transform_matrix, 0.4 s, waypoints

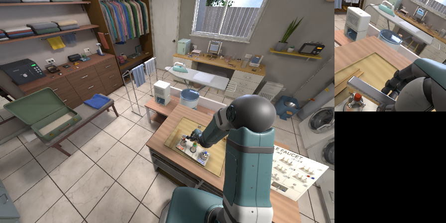R 494 165 202, 1 28 -96, 100 -5 0, 16, tips 15 32 124, 24 62 125, 6 62 125. Base. Camera 17 199 941, 66 22 -71, 32 -95 0
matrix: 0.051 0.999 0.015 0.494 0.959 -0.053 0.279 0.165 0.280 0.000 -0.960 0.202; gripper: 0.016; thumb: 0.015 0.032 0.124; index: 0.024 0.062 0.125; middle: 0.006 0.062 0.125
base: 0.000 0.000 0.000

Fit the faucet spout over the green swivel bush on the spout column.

matrix: 0.051 0.999 0.015 0.494 0.958 -0.054 0.282 0.166 0.282 0.000 -0.959 0.184; gripper: 0.001; thumb: 0.017 0.052 0.116; index: 0.022 0.050 0.121; middle: 0.006 0.052 0.121
